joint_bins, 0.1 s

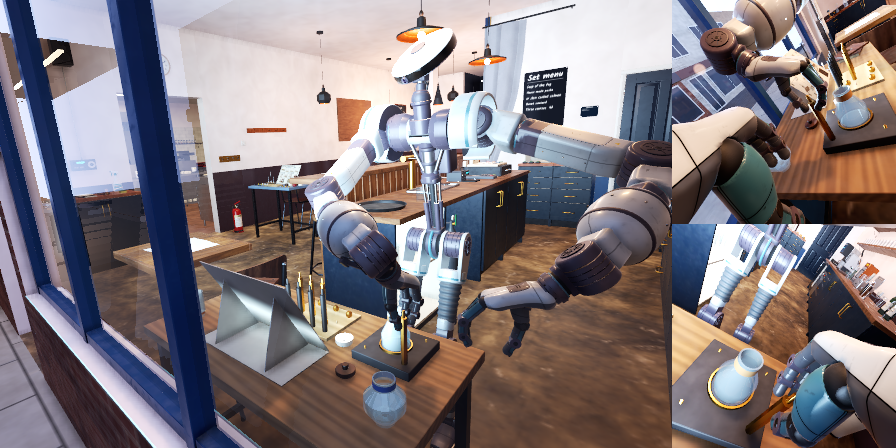R joints 75 -4 -83 55 101 -98 -114, 569 217 879, -4 2 -100, -99 12 4, 21, tips 21 37 153, 34 78 155, 9 79 155. L joints 31 74 -43 94 128 -44 -78, 569 432 891, 13 -23 -97, -47 84 -26, 68, tips 21 -14 153, 34 -102 155, 9 -102 154. Torso joints 554. Base. Camera 1310 657 1338, -73 -65 -22, -65 76 -6

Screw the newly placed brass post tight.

132 120 118 122 122 116 96 42 128 129 128 128 127 128 128 127 128 128 128 128 128 128 128 128 146 128 128 128 128 128 128 128 128 128 128 128 128 128
